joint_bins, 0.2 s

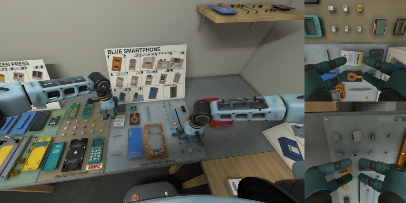R joints 94 63 -124 127 72 -65 -21, 346 -226 32, 0 0 -100, 2 100 0, 12, tips 19 -14 109, 19 14 109, -19 14 109, -19 -14 109. L joints 93 34 -112 87 -86 70 51, 512 157 75, 0 0 -100, 100 -2 0, 31, tips 19 23 109, 19 -24 109, -19 -24 109, -19 24 109. Torso joints 689. Base. Head -8 50. Camera 130 -11 601, 64 -8 -77, -13 -99 0

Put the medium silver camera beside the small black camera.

122 124 127 123 123 133 130 27 128 128 128 128 128 128 128 128 128 128 128 128 128 128 128 128 128 128 128 70 128 128 128 128 128 128 128 128 128 128 128 128 128 128 128 128 128 128
